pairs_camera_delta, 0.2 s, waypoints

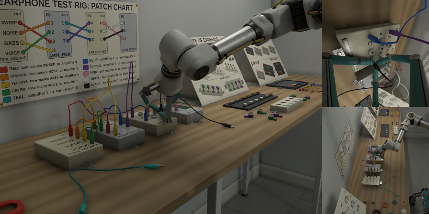R -6 31 1055, -17 63 76, -17 -78 61, 7, tips 0 -12 164, 7 4 165, -8 5 165. Base. Camera 318, 0 -97 -25

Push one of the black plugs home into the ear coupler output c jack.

position x=+4 y=+2 z=+2 rotation rx=+0.1 ry=+0.1 rz=-0.1 grip=-7 thumb thumb_x=+0 thumb_y=+5 thumb_z=-2 index index_x=-11 index_y=-6 index_z=-6 middle middle_x=+11 middle_y=-7 middle_z=-5 | base forward=+0 left=+0 turn_left=+0.0
